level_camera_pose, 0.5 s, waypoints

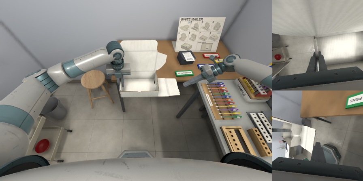R 323 602 453, -70 72 -1, 72 70 2, 0. L -95 592 442, 0 100 0, 100 0 3, 9. Base. Head -1 56. Camera 1537, 0 83 56, 100 0 0
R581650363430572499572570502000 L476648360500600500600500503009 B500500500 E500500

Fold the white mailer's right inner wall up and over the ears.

R572661362430571498571570501000 L476648360501600500600499503006
